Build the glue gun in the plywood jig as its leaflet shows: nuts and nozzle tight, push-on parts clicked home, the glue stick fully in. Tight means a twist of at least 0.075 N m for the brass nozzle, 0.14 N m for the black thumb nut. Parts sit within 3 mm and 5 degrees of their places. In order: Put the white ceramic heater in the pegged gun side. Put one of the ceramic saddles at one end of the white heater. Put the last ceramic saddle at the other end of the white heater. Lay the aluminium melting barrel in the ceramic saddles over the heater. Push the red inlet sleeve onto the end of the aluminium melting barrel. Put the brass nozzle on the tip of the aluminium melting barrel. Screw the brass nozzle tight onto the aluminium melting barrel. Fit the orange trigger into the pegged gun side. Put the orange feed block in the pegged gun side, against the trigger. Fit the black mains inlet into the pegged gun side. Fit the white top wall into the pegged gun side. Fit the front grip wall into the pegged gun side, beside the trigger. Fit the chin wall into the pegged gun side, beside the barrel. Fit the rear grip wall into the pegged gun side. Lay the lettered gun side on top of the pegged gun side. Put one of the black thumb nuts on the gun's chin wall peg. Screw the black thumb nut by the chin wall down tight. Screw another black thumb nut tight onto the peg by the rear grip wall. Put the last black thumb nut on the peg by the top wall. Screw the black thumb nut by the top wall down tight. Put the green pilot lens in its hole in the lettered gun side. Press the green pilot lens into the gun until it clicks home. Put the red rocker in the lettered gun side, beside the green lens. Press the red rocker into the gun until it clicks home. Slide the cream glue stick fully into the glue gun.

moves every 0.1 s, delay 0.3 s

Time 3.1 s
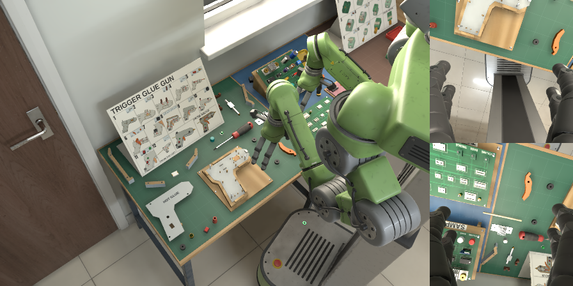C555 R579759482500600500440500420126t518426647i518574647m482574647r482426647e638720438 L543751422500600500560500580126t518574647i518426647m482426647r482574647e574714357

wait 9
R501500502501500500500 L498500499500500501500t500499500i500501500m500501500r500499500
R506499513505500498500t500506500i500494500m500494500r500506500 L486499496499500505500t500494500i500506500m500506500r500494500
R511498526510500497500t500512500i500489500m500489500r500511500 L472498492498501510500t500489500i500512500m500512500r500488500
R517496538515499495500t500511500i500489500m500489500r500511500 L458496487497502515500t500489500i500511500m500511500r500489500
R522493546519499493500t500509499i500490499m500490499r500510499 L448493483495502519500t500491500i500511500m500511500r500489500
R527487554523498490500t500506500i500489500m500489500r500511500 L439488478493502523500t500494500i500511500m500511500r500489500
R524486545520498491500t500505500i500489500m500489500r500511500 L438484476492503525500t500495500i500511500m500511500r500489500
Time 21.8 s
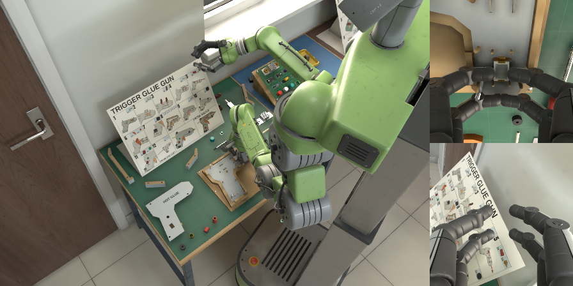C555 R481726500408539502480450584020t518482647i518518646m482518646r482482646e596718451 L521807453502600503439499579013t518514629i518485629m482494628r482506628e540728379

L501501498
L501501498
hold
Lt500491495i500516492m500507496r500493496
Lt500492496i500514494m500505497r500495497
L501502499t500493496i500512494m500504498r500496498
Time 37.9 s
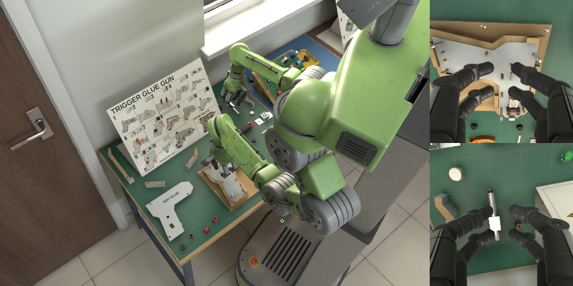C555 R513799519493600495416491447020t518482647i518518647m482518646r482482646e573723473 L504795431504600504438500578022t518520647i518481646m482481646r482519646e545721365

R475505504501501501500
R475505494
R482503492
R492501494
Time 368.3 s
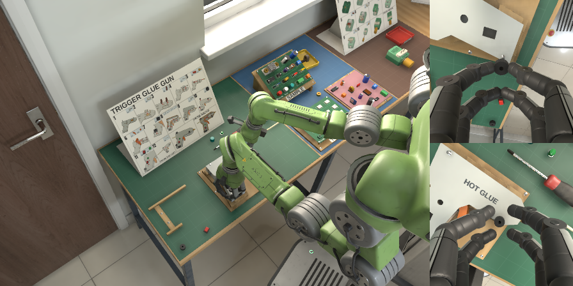C555 R520786451472595512533498594013t518485646i518513646m482513645r482487645e611719416 L508790403496600495579500439013t518514646i518485646m482494643r482506643e559719346

R500517500502501505500t500509496i500486494m500486494r500514494 Li497514494
R500511500t500501501i500501501m500501501r500500501 Li497514494
R501509499t500503499i500495498m500495498r500505498 Li497514494
R501506500t500498502i500506502m500505502r500496502 Li497514495
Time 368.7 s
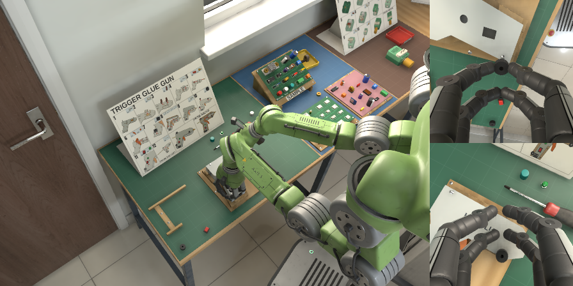C555 R514792453452586520538499593005t518488646i518509646m482510646r482490646e615725414 L508790403496600495579500439013t518514646i518485646m482494643r482506643e559719346

R501506499 Li497514495
R501504500t500498501r500496502 Li497514495
Rm500504502r500495502 Li497514495
Rr500494502 Li497514494
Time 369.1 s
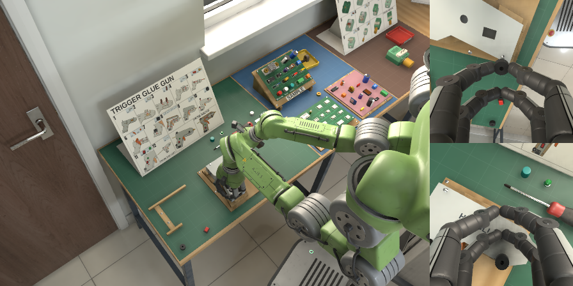C555 R514795453451585521538499593001t518490646i518507645m482508645r482493645e615726414 L508790403496600495579500439013t518514646i518485646m482494643r482506643e559719346

Rm500505502 Li497514494
Rm500506503r500493503e503526499 Li497514494e502515498
Rm500507503r500492503 Li497514495
Li497514495
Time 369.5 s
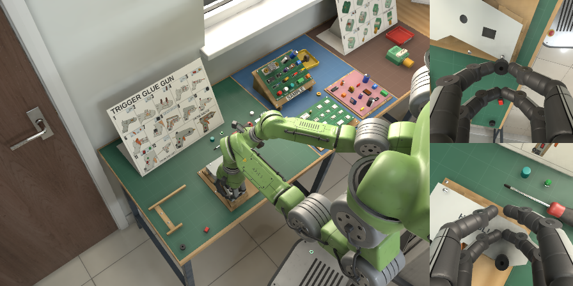C555 R514795453451585521538499593006t518489647i518510646m482508645r482492645e615726414 L508790403496600495579500439013t518514646i518485646m482494643r482506643e559719347

Rm500508503r500491503 Li497514495
Rr500491504 L501499499i497514495
Rm500509504r500491504 L501502499i497514494
Rr500491504 L501509499499500500500i497514494
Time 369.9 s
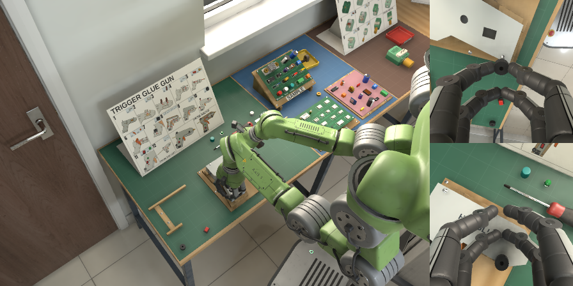C555 R514795453451585521538499593006t518489647i518510646m482508645r482491645e616732414 L508790403496600495579500439013t518514646i518485646m482494643r482506643e559721346

L501513498i497514494
L501512499499500501500i497514495
Rr500492503 L501508500i497514495
Rm500508503 L501504500i497514495
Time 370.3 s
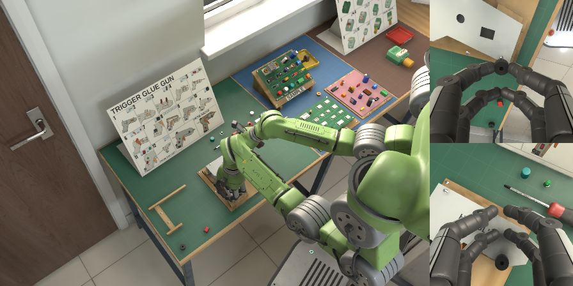C555 R514795453451585521538499593006t518489647i518510646m482511647r482490646e616732413 L509793403496600494579500439013t518514646i518485646m482494643r482506643e559722347

Rr500491503 L500502500i497514495
L500502499i497514494
Li497514494
L501501500i497514494
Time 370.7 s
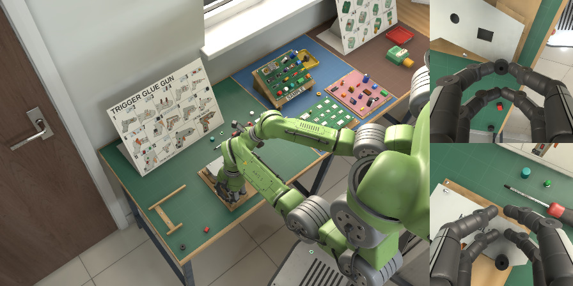C555 R514795453451585521538499593006t518489647i518510646m482511647r482489647e616732413 L509795403495600494579500439013t518514646i518485646m482494643r482506643e559723347

L501501500i497514495
L501501500i497514495
Rm500507502 Li497514495
L500500499i497514494
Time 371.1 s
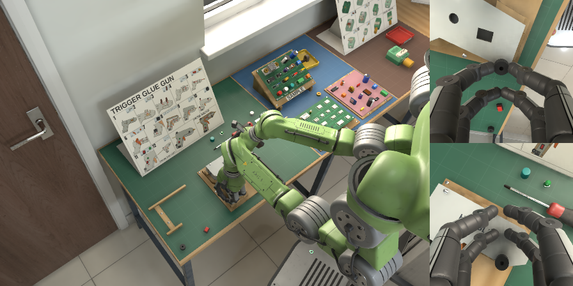C555 R514795453451585521538499593006t518489647i518510646m482511647r482489647e616732413 L509796403495600494579500439013t518514646i518485646m482494643r482506643e559723347

Li497514494
Li497514494
Rr500493503 Li497514495
L500501500500504500500i497514495
L499501501500512500500i497514495
L498501502500521500500i497514495
L497502503500531500500t500491496i497514495
Rm500505502 L497502505500540500500i497514495
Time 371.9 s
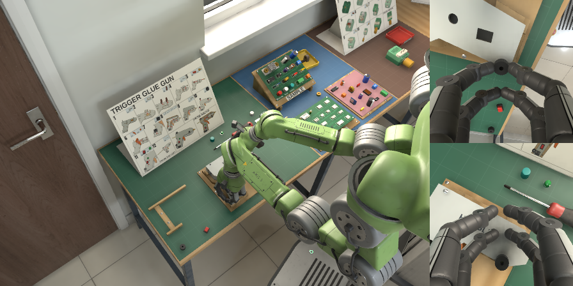C555 R514795453451585521538499593006t518489647i518510646m482512647r482489647e616732414 L509796403495600494577500436013t519514646i518485646m482494643r482506643e559723347

L497501506500549500500i498514495
L499501507500555500500i498514495
L500501508500557500500i498514495
L502502508500557500500i498514495
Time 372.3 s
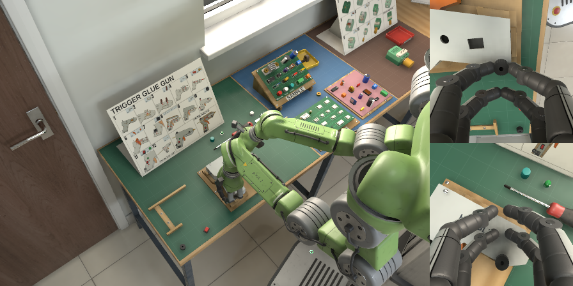C555 R514795453451585521538499593006t518489647i518510646m482512647r482489647e616732414 L507797405493600497538500408013t519514646i518485646m482494643r482506643e559725346

Rm500504502 L503501508501557500500i498514495
L505501507501557500500i498514495
L506502506500557501500i498514495
L507501504500557501500i498514495
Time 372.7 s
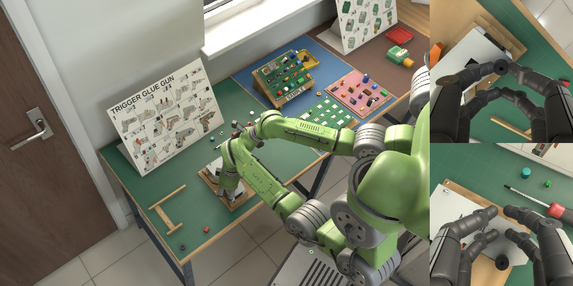C555 R514795453451585521538499593006t518489647i518510646m482512647r482489647e616732413 L507797408493600503459500409013t519514646i518485646m482494643r482506643e559728346

Rm500504501 L509501503500557500500i498514495
Rr500493502 L509502501500557500500i498514495
L509501500500557500500i498514495
L509501498500557500500i498514495
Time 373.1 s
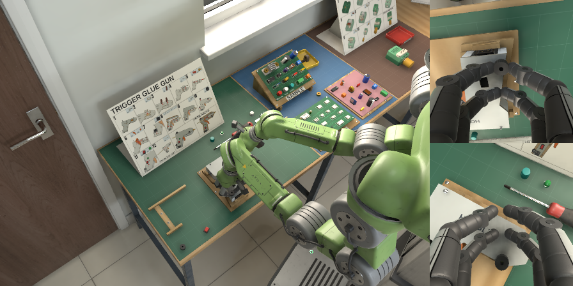C555 R514795453451585521538499593006t518489647i518510646m482512647r482489647e616732414 L510797411498600508405500468013t519514646i518485646m482494643r482506643e559730346

Rm500503501 L508501496501556500500i498514495
Rr500494502 L507502494501556500500i498514495
L506501493500557500500i498514495
L505501494500545500500i498514495
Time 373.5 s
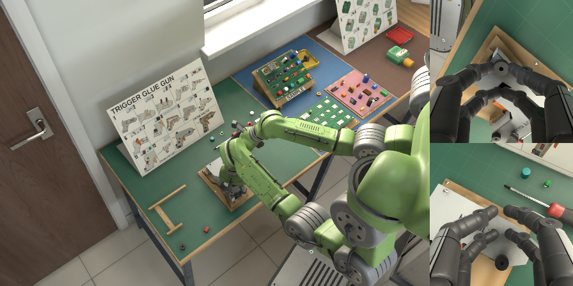C555 R514795453451585521538499593006t518489647i518510646m482512647r482488647e616732414 L514797411504600507412500547013t519514646i518485646m482494643r482506643e559732346

L502501497500523499500t500491497i498514495
Rr500495503 Li498514495
Li498514495
Rm500502502 Li498514495
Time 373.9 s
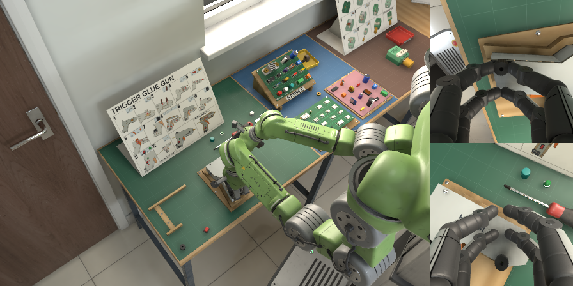C555 R514795453451584521538499593006t518489647i518510646m482512646r482488646e616732414 L516797408507600503462500593013t519514646i518485646m482494643r482506643e559733346

Lt500495498i499507497m500502499r500498499
Lt500499500i500501500m500501500r500499500
Rm500502501 L499500501500487501500t500501500i500499500m500499500r500501500
L497499503499464501500t500502500i500499500m500498500r500502500
Rr500495502 L496499505499447501500t500502500i500498500m500498500r500503500
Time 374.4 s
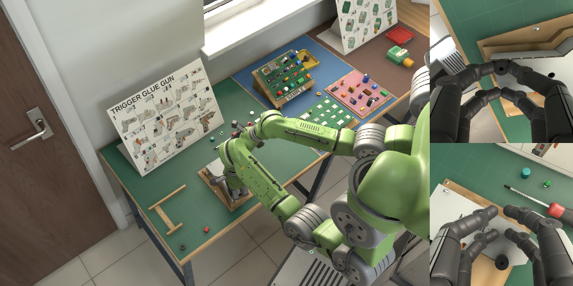C555 R514795453451584521538499593006t518489647i518510646m482511647r482489647e616732414 L516797408508600503464500593014t519514646i518484646m482493643r482506643e559733346

L494499505500440501500t500502500i500497500m500497500r500503500
L493500504500440500500t500505500i500495500m500491502r500509502
Rm500502500 L492500502500440500500i500496500m500490502r500510502
L491499501500440500500m500491503r500509502
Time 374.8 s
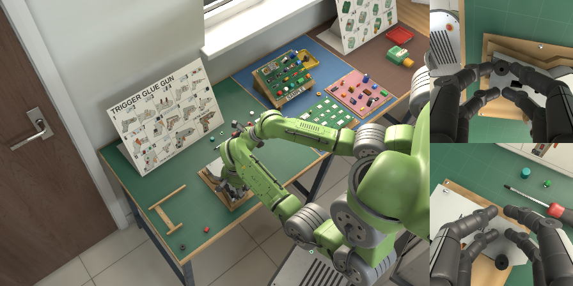C555 R514795453451585521538499593006t518489647i518510646m482511647r482489647e616732413 L514796410504600505421500561019t519518647i518482647m482491643r482509644e559732346

L492500499500440500500m500494502r500506502
Rm500501500r500495502 L493499497500441501500
L494500495500440501500
L495500494500440500500m500499500r500501500
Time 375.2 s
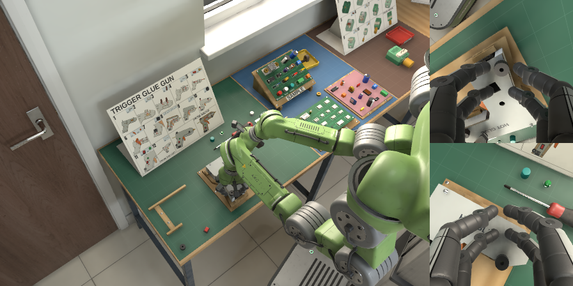C555 R514795453451585521538500593006t518489647i518510646m482512647r482489647e616732414 L511796411499600507402500479028t519522647i518478647m482481646r482519646e559730346

Rm500500501r500495502 L496500493501440500500m500499500
L497499492500441500500
L499499491500441500500
L501499491500440500500
